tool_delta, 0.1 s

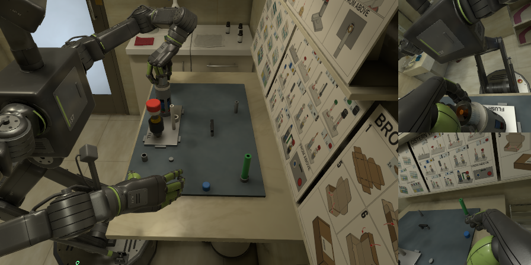R -108 494 398, 1 57 82, 100 1 -2, 96, tips 15 -12 123, 21 106 124, 4 106 125, -13 107 122, -28 104 102. L -142 493 846, 1 100 -2, 85 0 53, 34, tips 16 -20 124, 24 -69 126, 6 -69 125, -10 -43 57, -21 -42 52. Base. Camera 674, 0 67 74, 100 0 0

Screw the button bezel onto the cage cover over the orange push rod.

R500500500t500500500 L500500501500500507485t500494499i500504499m500503500r500500500l500500500 B500500500
